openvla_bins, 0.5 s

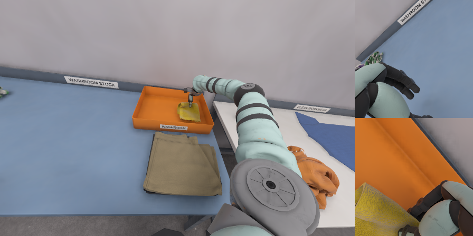R 84 -89 805, -14 86 49, -7 -50 86, 4, tips 12 24 104, 18 40 105, 4 40 106. L -513 134 244, -15 74 65, 45 64 -62, 37, tips 13 -14 104, 18 -64 105, 3 -64 105. Base. Head -43 32. Camera 1297, 15 -75 -65

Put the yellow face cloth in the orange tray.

134 117 93 142 129 130 0 128 128 128 128 128 128 128 128 128 128 128 128 128 128 128 119 128 128 128 128 128 128 128 128 128 128 128 128 128 128
